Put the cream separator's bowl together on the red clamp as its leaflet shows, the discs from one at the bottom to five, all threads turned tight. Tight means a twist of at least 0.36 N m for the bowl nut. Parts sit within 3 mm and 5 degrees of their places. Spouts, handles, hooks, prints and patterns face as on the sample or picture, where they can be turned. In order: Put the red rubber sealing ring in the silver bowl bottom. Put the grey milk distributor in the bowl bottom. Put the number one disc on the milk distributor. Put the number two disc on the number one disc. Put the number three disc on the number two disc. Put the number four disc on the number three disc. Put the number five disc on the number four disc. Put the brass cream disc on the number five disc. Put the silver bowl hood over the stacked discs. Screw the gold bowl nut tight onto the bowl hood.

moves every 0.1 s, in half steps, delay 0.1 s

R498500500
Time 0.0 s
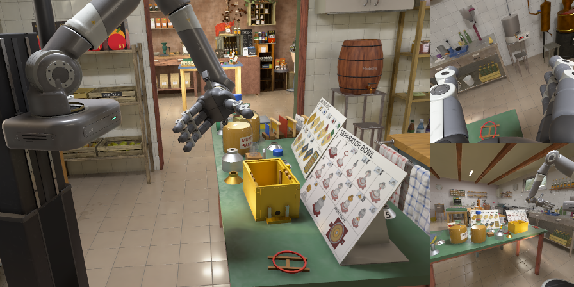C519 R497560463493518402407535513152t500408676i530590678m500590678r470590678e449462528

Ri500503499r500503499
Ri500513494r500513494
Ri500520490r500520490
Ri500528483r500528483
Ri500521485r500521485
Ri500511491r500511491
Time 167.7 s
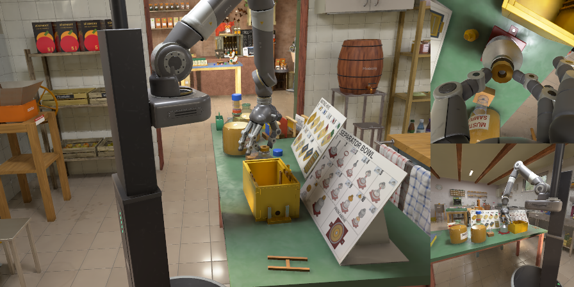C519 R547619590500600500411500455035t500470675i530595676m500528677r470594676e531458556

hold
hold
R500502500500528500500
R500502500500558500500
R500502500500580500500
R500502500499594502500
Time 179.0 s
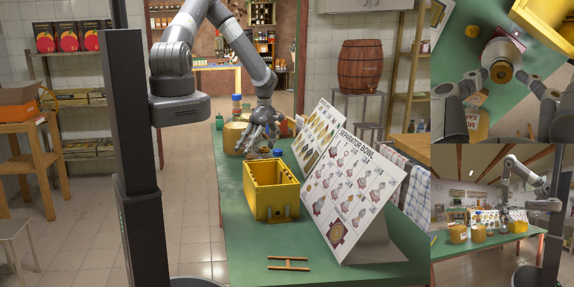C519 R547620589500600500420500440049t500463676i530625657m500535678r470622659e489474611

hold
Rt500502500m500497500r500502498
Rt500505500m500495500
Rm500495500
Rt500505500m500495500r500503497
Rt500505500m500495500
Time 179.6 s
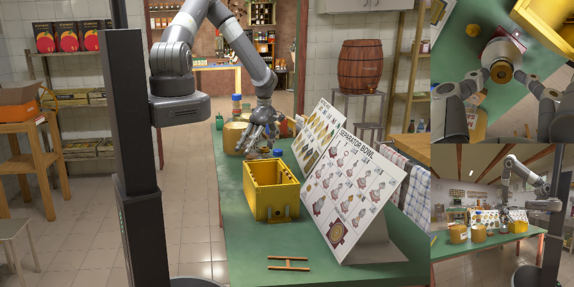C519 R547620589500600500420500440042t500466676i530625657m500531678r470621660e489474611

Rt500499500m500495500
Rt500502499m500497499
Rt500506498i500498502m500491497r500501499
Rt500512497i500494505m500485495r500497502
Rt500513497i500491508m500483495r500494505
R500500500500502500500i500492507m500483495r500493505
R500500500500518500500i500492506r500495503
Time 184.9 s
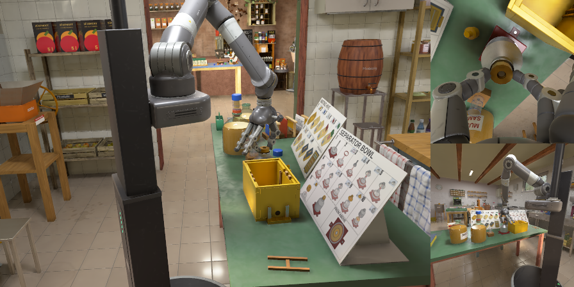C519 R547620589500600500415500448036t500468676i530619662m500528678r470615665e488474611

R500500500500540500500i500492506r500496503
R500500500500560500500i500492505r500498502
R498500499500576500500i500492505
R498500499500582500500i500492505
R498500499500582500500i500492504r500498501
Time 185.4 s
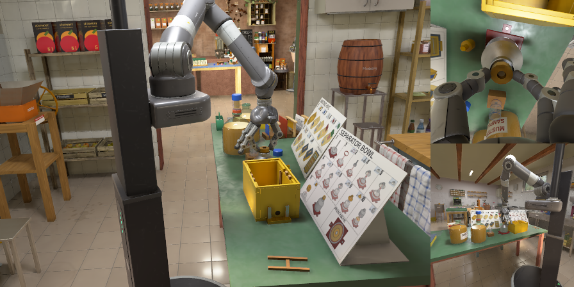C519 R547620590500600500400500497036t500468676i530606671m500527678r470608670e484480616

R498500499500572500500r500496502
R498500499500558500500
R498500499500534500500i500495502r500495502
Rr500495503
Rr500494503
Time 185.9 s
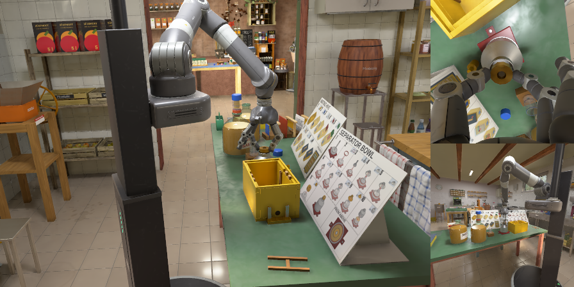C519 R547620590500600500412500548036t500468676i530597675m500527678r470602673e480484619

R498500499500500500500
hold
Rt500511497m500486496r500498501
Rt500504499m500494499r500500499
Rt500499500m500501500r500501500
Rt500498500m500502500
Rt500497500m500503500r500501500
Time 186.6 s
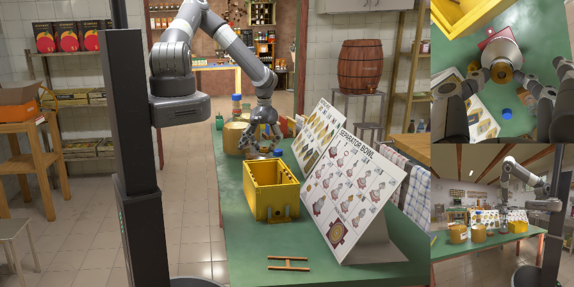C519 R547620590500600500412500548039t500467676i530595676m500529678r470598675e480484619

Rt500496500m500504500
Rt500496500i500512494m500505500r500511494
Rt500498500i500520489r500516491
Ri500520488r500515491
Ri500516489r500509494
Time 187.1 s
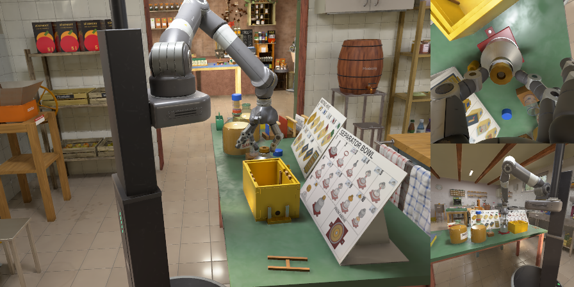C519 R547621590500600500412500548049t500463676i530612667m500535678r470613667e480484619

Ri500511491r500505496
R500500500500488500500i500507494r500506495
R500500500500474500500i500504496
R500500500500458500500
R499500497500440500500r500505496
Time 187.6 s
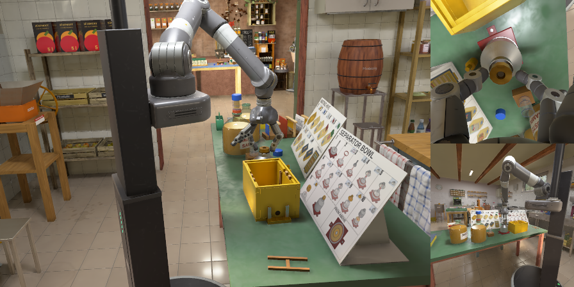C519 R547621590500600500406500535049t500463676i530623658m500535678r470618663e481483618

R499500497500422500500r500505496
R501498498500408500500r500505496
R501498498500412500500r500504496
R501500498500426500500e517482485
R500500500500454500500r500503497
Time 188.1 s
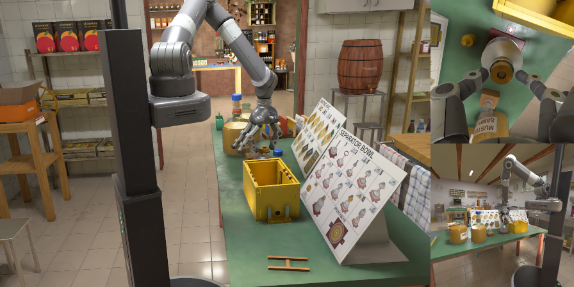C519 R547620589500600500408500460049t500463676i530624657m500535678r470622660e487476613

Rr500503497
R500500500500498500500
hold
Rt500503500m500497500r500504496
Rt500506500m500495500
Rm500495500
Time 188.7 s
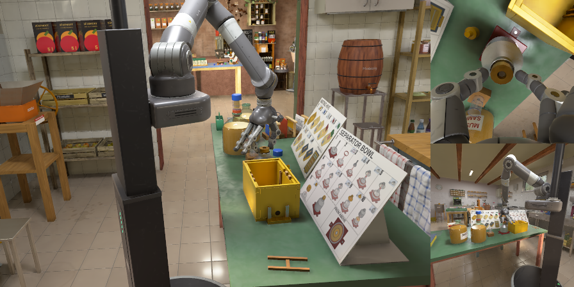C519 R547621589500600500415500447046t500464676i530624657m500533678r470620661e488475612

Rt500506500m500495500
Rt500501500m500495500
Rt500502499m500498499
Rt500506498i500497503m500492498r500503497
Rt500511497i500494505m500486496r500499501
R498500499500502500500t500513496i500492506m500483494r500495504
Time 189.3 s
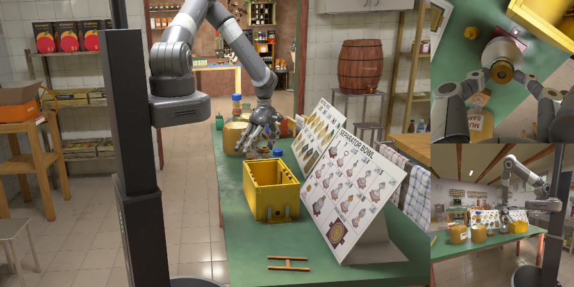C519 R547621589500600500415500448038t500468676i530623658m500529678r470619662e488475612

R498500499500518500500i500492506r500493505
R500500500500540500500t500513497i500492506m500483495r500493505
R500498500500560500500i500492505r500493505
R498498499500576500500i500492505r500492505
R498500499500582500500t500513496i500492505
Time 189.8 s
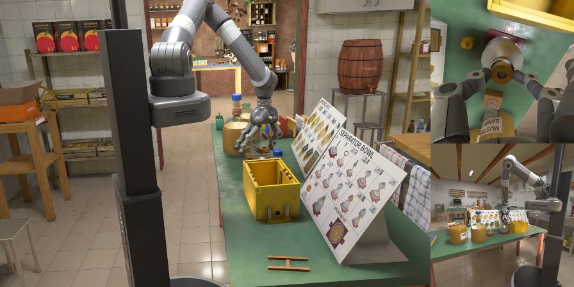C519 R547621590500600500402500481036t500469676i530610668m500528678r470610669e486477614

R498500499500582500500i500492504
R498500499499572502500i500492504r500496502
R498500499499558502500i500493504r500495502
R498500499500534500500
R497498501500512500500i500496503r500495502
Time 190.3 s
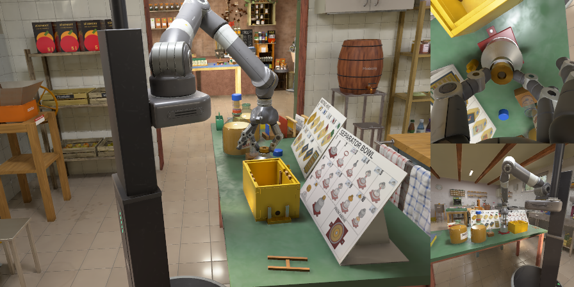C519 R547621590500600500412500547036t500469676i530598674m500528678r470600674e481484619

Ri500496502r500495502
hold
Rt500511497m500485496
Rt500505499i500501500m500494499r500501500
Rt500499500i500502499m500501500r500502499
Rt500498500m500502500
Rt500497500m500503500
R498500499t500497500m500504500
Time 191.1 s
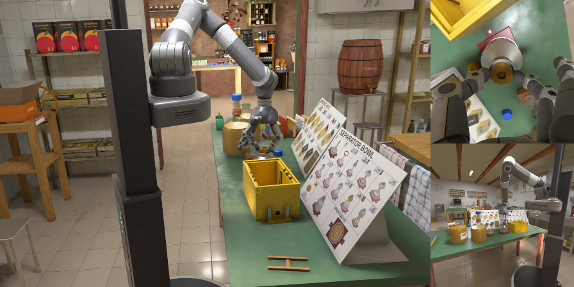C519 R547621590500600500412500548040t500466676i530596675m500530678r470597675e480484619

Rt500496500i500512494m500505500r500512494
Ri500517491r500516491
Rt500498500i500516490r500516490
Ri500515489r500515489
Ri500512490r500512491
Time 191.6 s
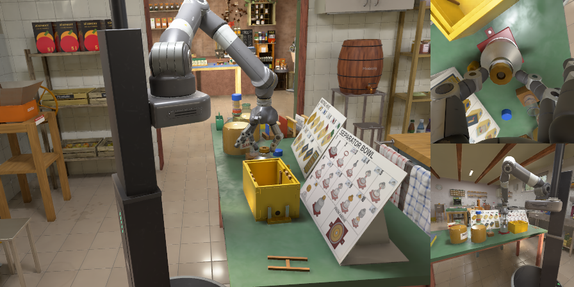C519 R547621590500600500412500548049t500462676i530611668m500535678r470611667e480484619

R500500500500488500500i500509493r500509493
R500500500500474500500i500505496
R500500500500458500500
R501500498500440500500
R499500497500422500500
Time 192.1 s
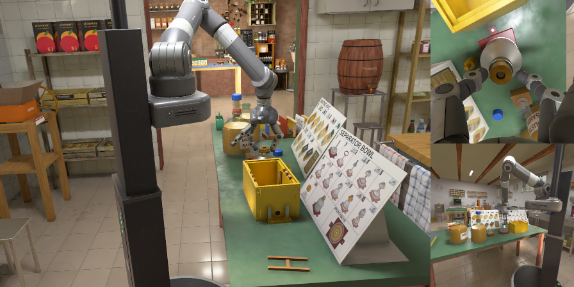C519 R546621590500600500405500530049t500462676i530624657m500535678r470624658e482482617

R501500498502408501500e525474480
R501500498502412501500
R500498500500426500500
R498498499500454500500
R500500500500484500500
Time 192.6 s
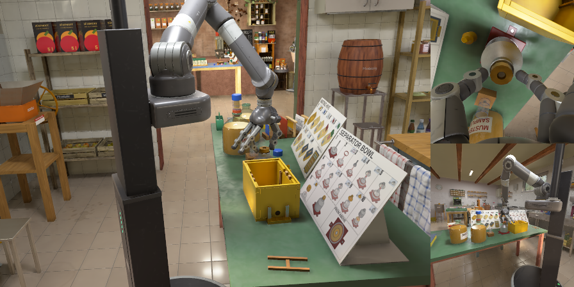C519 R547621589500600500413500450049t500462676i530624657m500535678r470624657e488475612

hold
R500500500
Rt500503500m500497500
Rt500506500m500495500
Rm500495500
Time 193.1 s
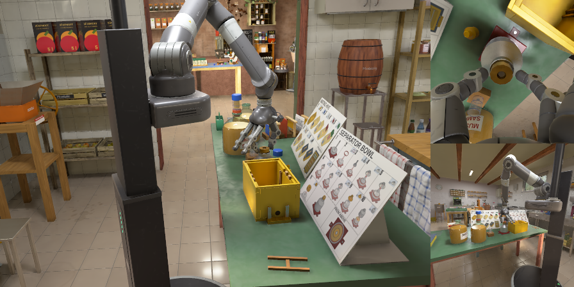C519 R546621589500600500415500447047t500463676i530624657m500534678r470624657e488475612

Rt500506500m500495500
Rt500501500m500495500
Rm500495500
Rt500505498m500495498
Rt500510497i500494505m500489496r500495504
R500500500500502500500t500515496i500493506m500483494r500493506
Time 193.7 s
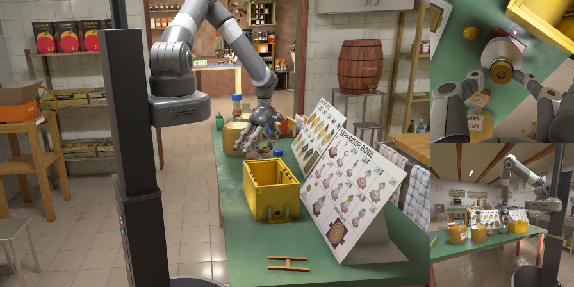C519 R547621589500600500415500448038t500467676i530624657m500528678r470624658e488475612

R500500500500518500500i500492506r500492506
R500498500500540500500i500492506r500492506
R498498499500560500500i500492506r500492506
R498500499500574500500i500492505r500492505
R498500499500582500500i500492505r500492505
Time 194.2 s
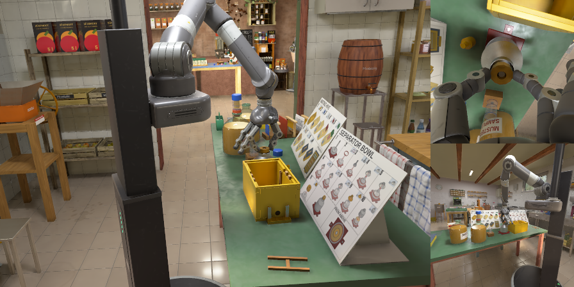C519 R547621589500600500401500489036t500469676i530611668m500528678r470611668e485479615

R498498499500582500500i500492505r500492505
R498500499500572500500i500492505r500492505
R498500499500558500500i500492505r500492505
R498498499500536500500
hold
